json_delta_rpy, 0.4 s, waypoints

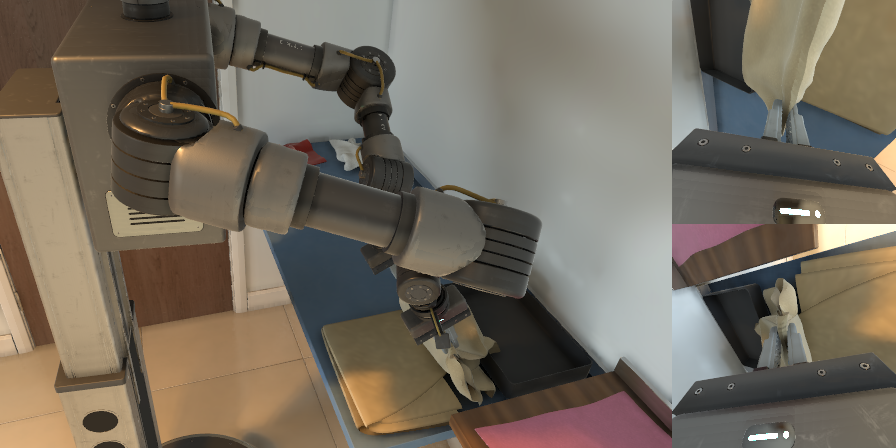R 532 -147 156, 44 6 -89, -89 -11 -45, 11. L 509 55 156, 44 6 -89, -89 -11 -45, 8. Base. Camera 126 -832 924, 20 81 -56, 98 -21 5

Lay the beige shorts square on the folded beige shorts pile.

{"right": {"position": {"x": -101.5, "y": -15.2, "z": -74.8}, "rotation": {"roll": 1.2, "pitch": -8.4, "yaw": -0.3}, "grip": 0.05}, "left": {"position": {"x": -103.1, "y": -16.5, "z": -74.9}, "rotation": {"roll": 1.1, "pitch": -8.3, "yaw": -0.2}, "grip": 0.04}}
